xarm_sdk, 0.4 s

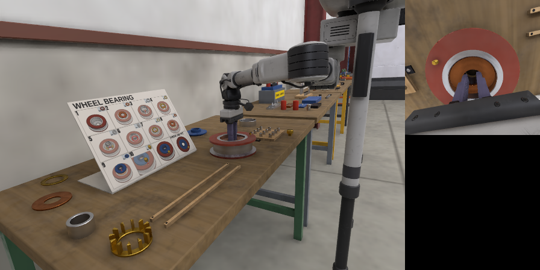R 533 177 58, 1 1 -100, 0 100 1, 19. Base. Camera 92 1005 324, 56 -79 -25, -82 -56 -7
arm.set_servo_cartesian([533.0, 177.0, 58.1, 179.5, 0.6, 180.0])
arm.set_gripper_position(144)
base.move(0.0, 0.0, 0.0)

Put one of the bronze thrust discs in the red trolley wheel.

arm.set_servo_cartesian([532.1, 176.7, 48.3, 179.6, 0.5, 180.0])
arm.set_gripper_position(164)
base.move(-0.2, 0.1, 0.0)
